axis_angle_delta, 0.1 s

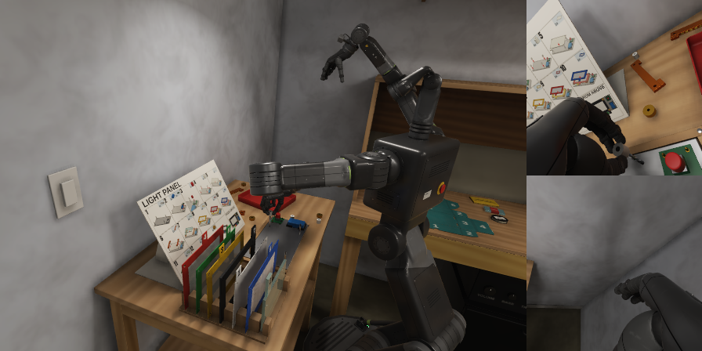R 519 -160 574, 0 0 -100, 100 0 0, 96, tips 15 -12 123, 21 106 124, 4 106 125, -13 107 122, -28 104 102. L 352 318 77, 8 7 -99, -70 -71 -11, 9, tips 14 -32 124, 23 -57 125, 6 -55 125, -11 -43 55, -22 -42 50. Base. Camera -434 1021 656, 71 -59 -37, -62 -78 6

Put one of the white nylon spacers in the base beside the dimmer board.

right position: 0.0 0.0 0.0; rotation: 0.32 -0.95 -0.03 0.1
left position: 0.0 0.1 -0.6; rotation: -0.96 -0.30 0.00 0.7; gripper: 0.0; thumb: 0.2 -1.0 -0.2; index: -0.2 0.8 -0.3; middle: 0.0 0.1 -0.1; ring: 0.0 0.0 0.0; little: 0.0 0.0 0.0
base: 0.0 0.0 0.0
